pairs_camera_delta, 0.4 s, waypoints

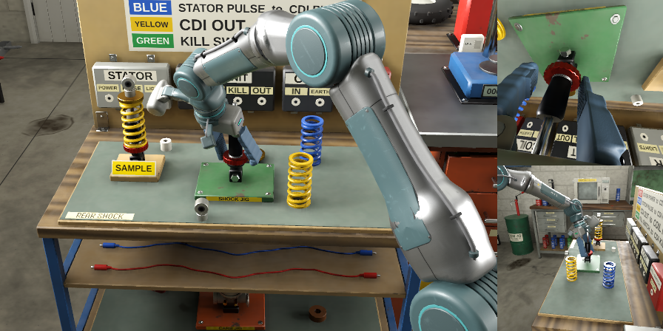R -53 -29 1374, 16 57 80, -92 -21 33, 66. Base. Camera 777, 0 -85 -52

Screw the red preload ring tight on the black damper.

position x=-6 y=+7 z=-12 rotation rx=-0.1 ry=-22.0 rz=-13.6 | base forward=+0 left=+0 turn_left=+0.0
